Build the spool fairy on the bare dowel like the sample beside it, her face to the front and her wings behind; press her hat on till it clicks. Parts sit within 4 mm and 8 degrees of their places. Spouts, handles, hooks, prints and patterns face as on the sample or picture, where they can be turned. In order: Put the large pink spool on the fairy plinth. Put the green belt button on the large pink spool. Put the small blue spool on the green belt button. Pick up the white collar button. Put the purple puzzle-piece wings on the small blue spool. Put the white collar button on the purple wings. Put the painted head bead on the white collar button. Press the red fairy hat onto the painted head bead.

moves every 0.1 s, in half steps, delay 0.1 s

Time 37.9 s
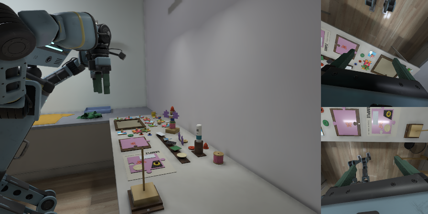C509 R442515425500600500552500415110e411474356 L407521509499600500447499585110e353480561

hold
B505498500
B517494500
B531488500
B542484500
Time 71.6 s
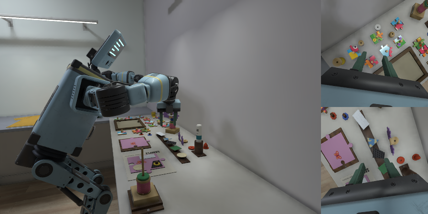C509 R507561469498597525599500510056e461519395 L479557617539590479453500412046e384500648

L561572523500494500500
L558572523501492499500
L553568521501492499500
L543560516499492499500
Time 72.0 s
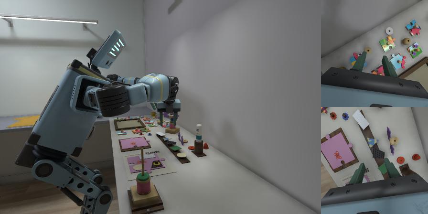C509 R507561469498597525599499510056e461519395 L491572622540590481457500409046e395508644

L528544511499492499500
L514528505501492499500
L506514503
hold
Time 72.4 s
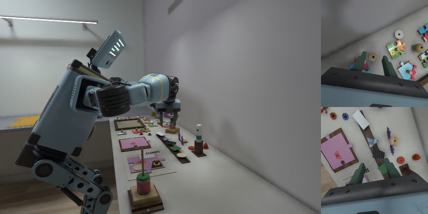C509 R507561469498597525599499510056e461519395 L495579624541590483462500407046e399512643

hold
hold
hold
L500510500
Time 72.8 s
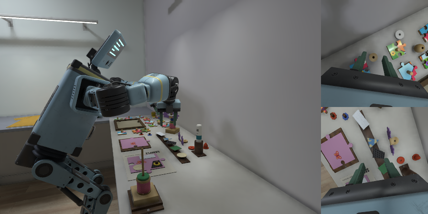C509 R507561469498597525599500510056e461519395 L495579624541590483462500407046e399512643

L500522500500500500494
L499534501
L499538501500500500491
L500534500
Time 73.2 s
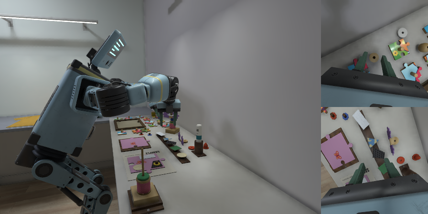C509 R507561469498597525599500510056e461519395 L495586624541590483462500407037e400516643

L500522500
L500512500
L501504501
hold
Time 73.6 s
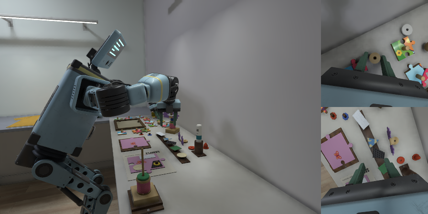C509 R507561469498597525599500510056e461519395 L495589624541590483462500407037e400518642

L500500500
L500500500500500500486
hold
L500500500
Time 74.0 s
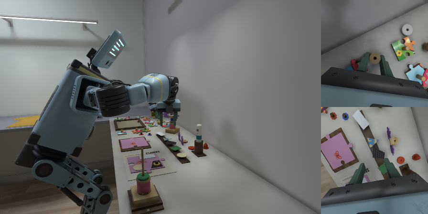C509 R507561469498597525599500510056e461519395 L495589624541590483462500407026e400518642

hold
hold
L500500500500500500496
hold
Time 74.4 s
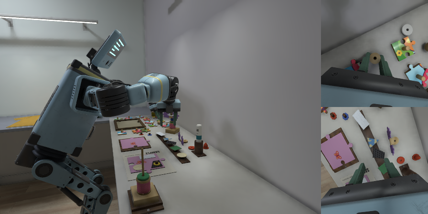C509 R507561469498597525599500510056e461519395 L495589624541590483462500407026e400518642

hold
R500488500 L500488500
R500472500 L497472497
R500446503500502500500 L491448489
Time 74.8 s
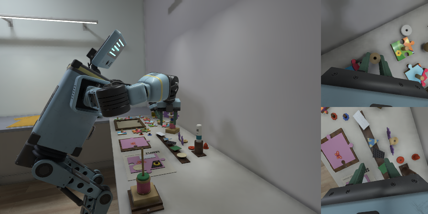C509 R508558469498597525600499510056e461519395 L495587624541589483462500407026e399516643

R500424511e509502506 L484434479500496500500e486450503
R502416533497502500500e551508533 L478434471500484500500
R502420555497506500500e576514554 L473442465500474500500
R505436575499518501500e579510563 L467452459499468501500
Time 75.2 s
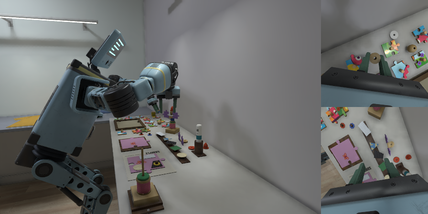C509 R508540475499597524600499507056e471520403 L491573618543589488473501404026e395504643

R505456586499528501500e573502568 L463454452499464501500e490464496
R503474598500532500500 L455458440500464500500e490438482
R504488602500530500500 L450462434500466500500e494438477
R504498602500528500500 L445460427500468500500e494450480
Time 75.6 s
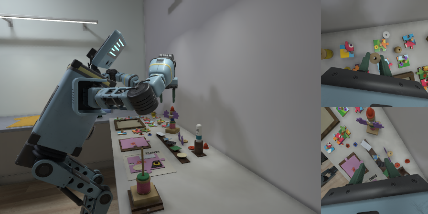C509 R508533496504597523599499485056e486520420 L481563605545589500499501400026e393491640

R505506603500528500500 L443468427499470501500e501470484
R504508605500528500500 L444470429500468500500e510478482
R503510603500528500500e536482586 L447474431499466499500
R503510603500526500500e529476585 L454484441499464499500e522480471
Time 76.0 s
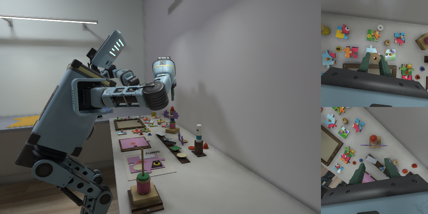C509 R508535519509597521593499464056e496518439 L469556589544589511523501403026e394484636

R504508602500526500500e525482589 L464490457499466501500e528496477
R504510602500528500500 L478502473499474501500e525504483
R504510602500528500500 L489508486500482500500e517498486
R504510602500526500500
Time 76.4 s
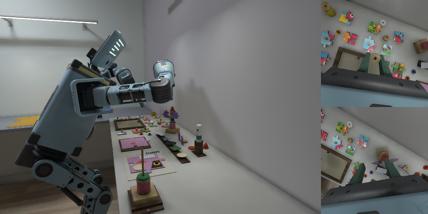C509 R509537542513597518584499445056e500515460 L464556583541589520542501409026e399484631

R504508602501526499500
R504508602501526499500
R504508602500528500500
R504514599500528500500
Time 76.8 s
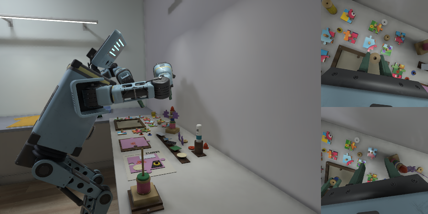C509 R509538564516597515570499429056e499513483 L464556582541589521543501410026e400483631

R504520599500528500500e473488596
R504532593500532500500
R504544588500534500500
R502560575501534499500
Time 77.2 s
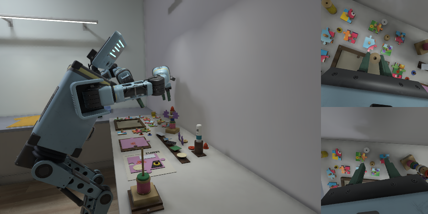C509 R509545585519598510551499414056e491513505 L464556582541589520543501410026e399484631

R504576559501534499500
R505590541500534500500
R502598527500532500500
R502596513500528500500
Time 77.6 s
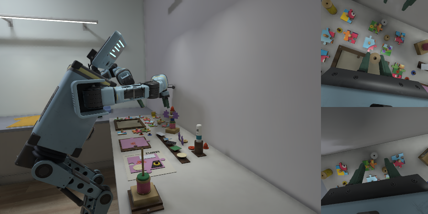C509 R509564596521598505528499404056e484522517 L464556582541589520543501410026e399484631

R500584503501522501500
R500560497501516501500
R500538497500510500500
R500516500
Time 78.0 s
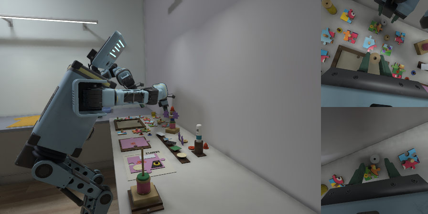C509 R509578596521598503515500401056e483529518 L464556582541589520543501410026e399484631

hold
R500500500
hold
hold
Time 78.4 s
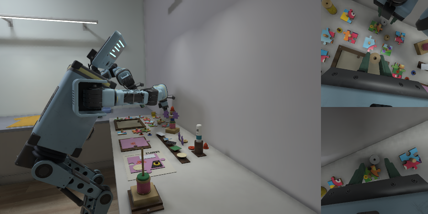C509 R509579596521598503514500401056e483530518 L464556582541589520543501410026e399484631

R501504501500506494500
R503508500501512490500
R504512501503516483500
R508516500500520477493
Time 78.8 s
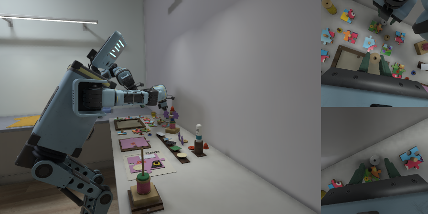C509 R510580596529596502506500400056e483531518 L464556582541589520543501410026e399484631

R506522500500518480500
R506526500501512487491
R506526500500506494500
R503524500
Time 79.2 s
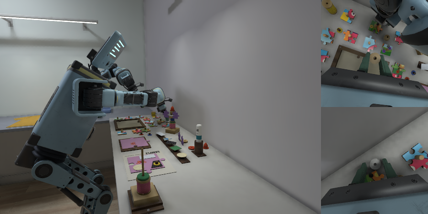C509 R511586596538592499497500400046e482533520 L464556582541589520543501410026e399484631

R500516500
hold
hold
R500500500500500500486
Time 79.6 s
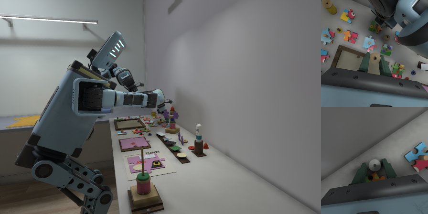C509 R511588596538592499497500400046e481535520 L464556582541589520543501410026e399484631

hold
hold
hold
hold
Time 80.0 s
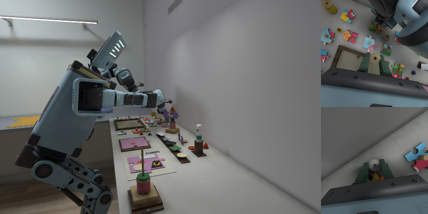C509 R512588596538592499496500400035e481535520 L464556582541589520543501410026e399484631

R500500500500500500496
hold
hold
R500486500
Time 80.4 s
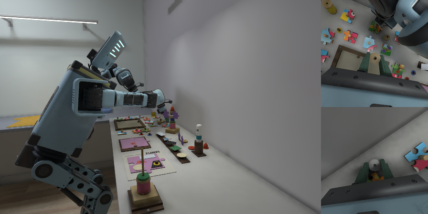C509 R512588596538592499496500400035e481535520 L464556582541589520543501410026e399484631

R500470500
R500442500500496500500
R500422497500490500500e514454489
R498414487499480501500
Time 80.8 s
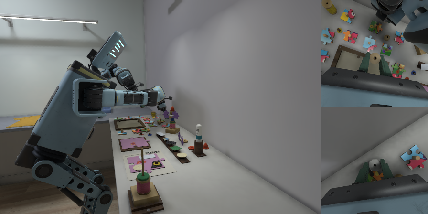C509 R511576596539592500500500400035e483528519 L464556583541589520543501410026e399484631

R495416473499470501500
R492420453500464500500
R489426436500464500500
R489434422499466501500
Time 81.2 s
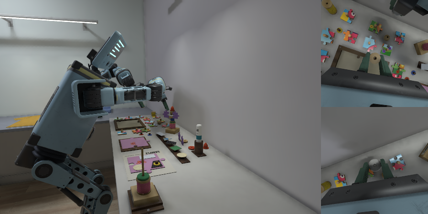C509 R510558586538592510525500403035e492521504 L464556582541589520543501410026e399484631

R488446412499470501500e537478402
R486454405499472501500e530482401
R486460403499474501500e523488399
R486464403499474501500e516492398
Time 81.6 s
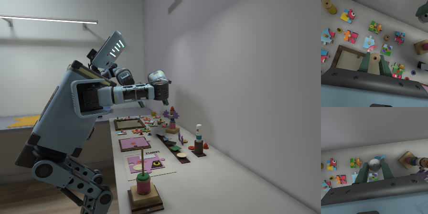C509 R507547566535592517546499411035e500517482 L464556582541589520543501410026e399484631

R485466401499472501500e510498392
R485468401499472501500e502494395
R483468400499474501500
R483466400500476503500
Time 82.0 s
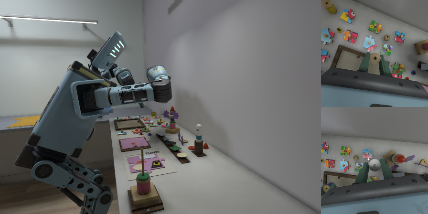C509 R504539544531592524564499423035e500516458 L464556582541589520543501410026e399484631

R485474401500476503500
R488476404499474501500
R486482414499472501500
R489494439499476501500
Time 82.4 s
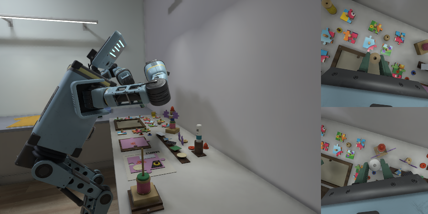C509 R501534523525593529578498437035e495517437 L464556582541589520543501410026e399484631

R494506469500484500500
R498508490500492500500
hold
hold
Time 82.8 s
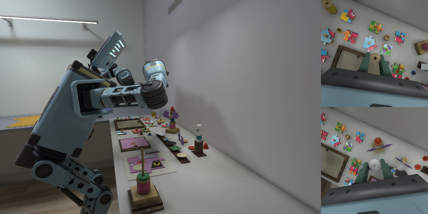C509 R501535519522593530583498444035e493518432 L464556583541589520543501410026e399484631

hold
B500499499
B499497498
B499494495
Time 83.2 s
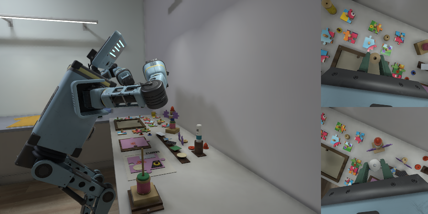C509 R501535518522593530582498443035e493518431 L464556582541589520543501410026e400484630

B498491492
B498488489
B498484486
B497482483
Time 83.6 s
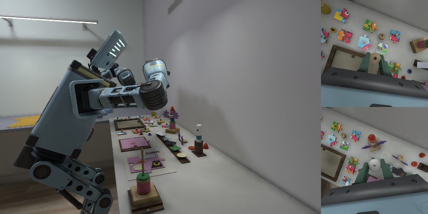C509 R503535509524593529580498441035e493518422 L468556574542589519540501408026e406484624

B496479481
B496477479
B495474477
R501500499 B495472475
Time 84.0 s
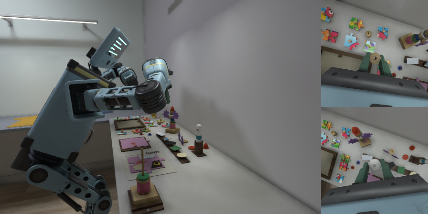C509 R506535490525593528576498436035e490518405 L476556558543589516534501406026e416484612

B495470473
B494468471
B494467470
B493465469
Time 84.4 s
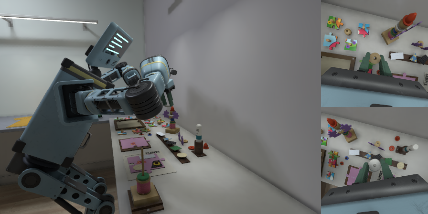C509 R509535465528593526570499429035e485518381 L484556534544589512525501403026e430484594

B493464468
B493463466
B493462465
B493462465
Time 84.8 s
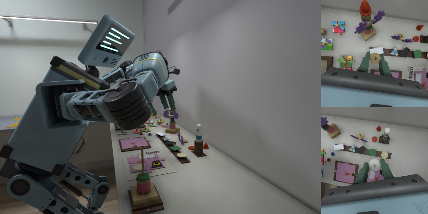C509 R509535435530593523563499422035e477518354 L492556506545589508515501401026e444484571

B493462466
B493462466
B493462466
B493462466
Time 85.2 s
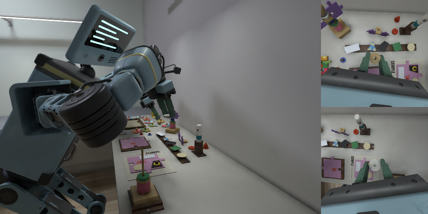C509 R506535404532593519554499416035e465518327 L496556477546589503505501400026e456484547

B493463467
B493464467
B493466469
B494467470
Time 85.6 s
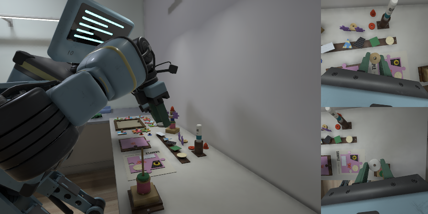C509 R500535375534593516545499411035e451518303 L498556449546589498494501400026e464484522

B495469472
B495471474
B495473476
B495476478
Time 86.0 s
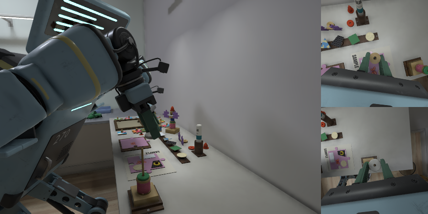C509 R493535352535593513538499407035e439518284 L497556426545589495486501401026e470484502

B496478480
B497481483
B497483485
B498486487
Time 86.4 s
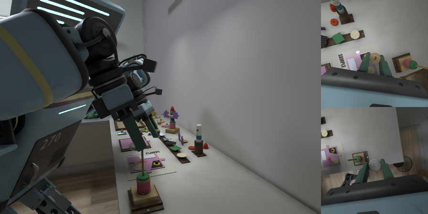C509 R487535337536593511533499405035e429518272 L495556411545589492481501402026e472484488

B498489490
B499492493
B499496496
hold
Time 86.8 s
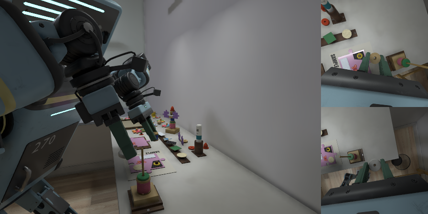C509 R484535331536593510530499405035e425518267 L494556404545589491478501402026e473484482

hold
hold
hold
hold
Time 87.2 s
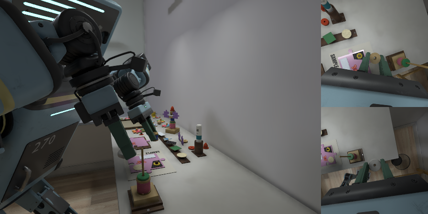C509 R484535331536593510530499405035e425518267 L494556405545589491478501402026e473484482

hold
L500498500
L499490499
L499480496e503506503
